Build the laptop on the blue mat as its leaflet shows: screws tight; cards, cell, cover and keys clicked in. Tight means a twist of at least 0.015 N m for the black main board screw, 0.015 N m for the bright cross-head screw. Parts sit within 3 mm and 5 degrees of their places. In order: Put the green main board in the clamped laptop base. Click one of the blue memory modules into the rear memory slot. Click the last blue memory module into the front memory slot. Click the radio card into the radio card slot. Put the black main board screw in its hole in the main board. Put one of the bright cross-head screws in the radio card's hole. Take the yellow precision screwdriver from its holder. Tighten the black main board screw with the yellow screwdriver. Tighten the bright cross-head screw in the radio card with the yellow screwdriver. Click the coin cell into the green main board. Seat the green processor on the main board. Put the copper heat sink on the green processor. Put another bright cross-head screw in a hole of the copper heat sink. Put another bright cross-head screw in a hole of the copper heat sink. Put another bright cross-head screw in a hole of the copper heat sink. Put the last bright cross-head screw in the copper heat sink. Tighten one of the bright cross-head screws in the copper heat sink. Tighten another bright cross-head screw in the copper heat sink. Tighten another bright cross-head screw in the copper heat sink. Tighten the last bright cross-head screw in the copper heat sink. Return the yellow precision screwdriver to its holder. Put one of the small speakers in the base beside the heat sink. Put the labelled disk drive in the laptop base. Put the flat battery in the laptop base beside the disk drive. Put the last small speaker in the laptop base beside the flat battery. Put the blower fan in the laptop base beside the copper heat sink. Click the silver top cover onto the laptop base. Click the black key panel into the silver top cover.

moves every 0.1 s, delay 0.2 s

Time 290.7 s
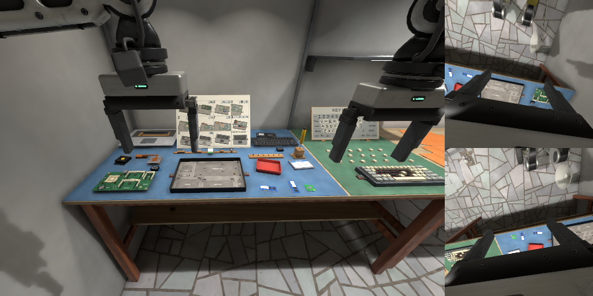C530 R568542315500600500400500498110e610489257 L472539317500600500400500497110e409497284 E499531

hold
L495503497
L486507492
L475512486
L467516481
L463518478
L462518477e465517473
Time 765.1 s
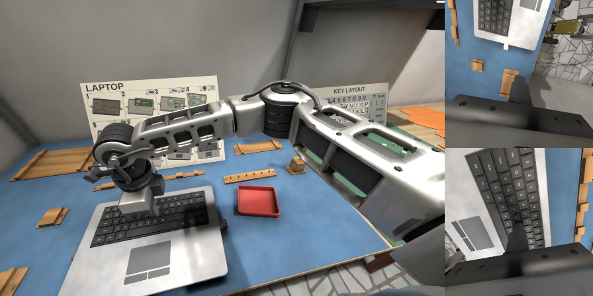C539 R457596306500600500480500598000e528532320 L413559269500600500520500402000e373522212 E483539

hold
R500499500
hold
hold
R508492500500500500540 L500500500500500500540
R519485501500500500540 L500500500500500500540
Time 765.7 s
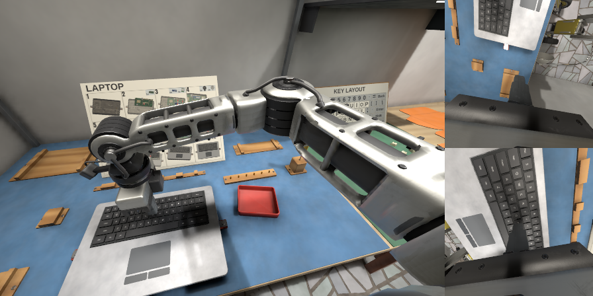C539 R457593306500600500479500598000e528531320 L413559269500600500520500402000e373522212 E483539

R533482503500500500540 L501500500500500500540
R545482504500500500520e542486508 L500500500500500500521
R550482503e549485506 L500500500
R552483503
R552483504
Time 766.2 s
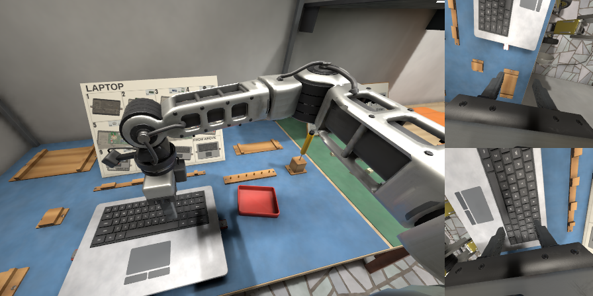C539 R474585307500600501479499598060e541526323 L413559269500600500520500402060e373522212 E483539

R552483503
R551482503
R552482503
R552483504
R552483504
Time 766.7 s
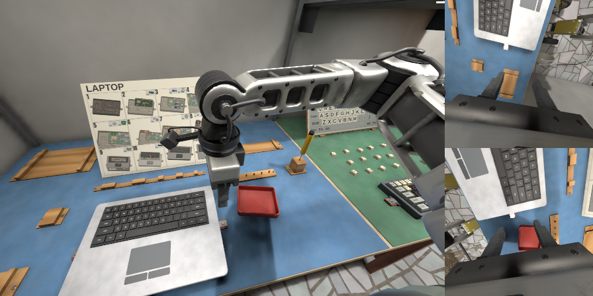C539 R501576309499600501479499598060e570521321 L413559269500600500520500402060e373522212 E483539

R552483503
R552482504
R551482504
R550483504
R546485503
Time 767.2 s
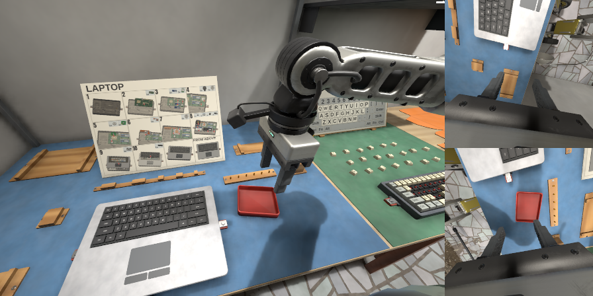C539 R529566311499600501479499598060e599522308 L413559269500600500520500402060e373522212 E483539

R539487502
R529490502
R519493502
R509497501
R503499501
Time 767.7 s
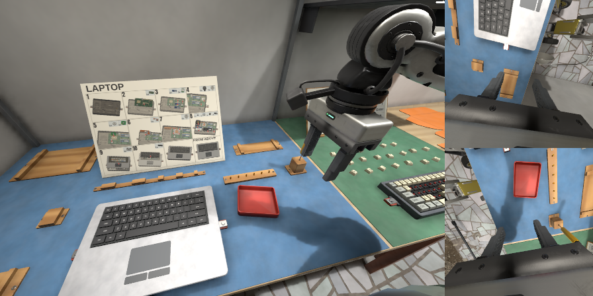C539 R549560312499600500479499598060e615525290 L413559269500600500520500402060e373522212 E483539

hold
hold
hold
hold
hold
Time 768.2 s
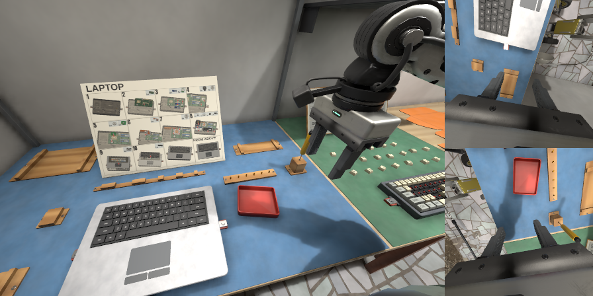C539 R551559312500600500479500598060e616526289 L413559269500600500520500402060e373522212 E483539

hold
hold
hold
hold
hold
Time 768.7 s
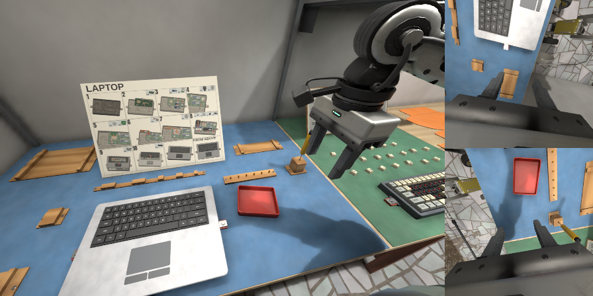C539 R551559312500600500479500598060e616526289 L413559269500600500520500402060e373522212 E483539

done
